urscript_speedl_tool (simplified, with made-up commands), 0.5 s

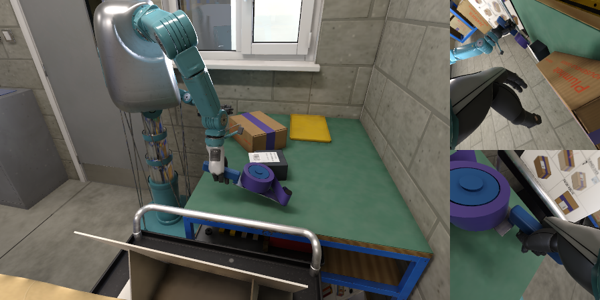R -31 530 730, 4 93 37, -12 38 -92, 0, tips 42 74 100, 20 38 99, 3 37 68. L 10 422 1155, 99 11 6, -7 7 100, 70, tips 15 -5 124, 21 -89 125, 4 -89 125. Base. Camera 1409, -1 49 87, 100 3 0

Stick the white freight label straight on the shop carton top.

right: speedl(in_tool([-0.001, 0.019, 0.046, 0.01, 0.01, 0.02]), a=5)
right: rq_move(255)
right: set_thumb([0.000, 0.000, 0.000])
right: set_index([0.000, 0.000, 0.000])
right: set_middle([0.000, 0.000, 0.000])
left: speedl(in_tool([0.000, 0.000, 0.000, 0.00, 0.00, 0.00]), a=5)
left: rq_move(70)
left: set_thumb([0.000, 0.000, 0.000])
left: set_index([0.000, 0.000, 0.000])
left: set_middle([0.000, 0.000, 0.000])
set_base([0.000, 0.000, 0.000])
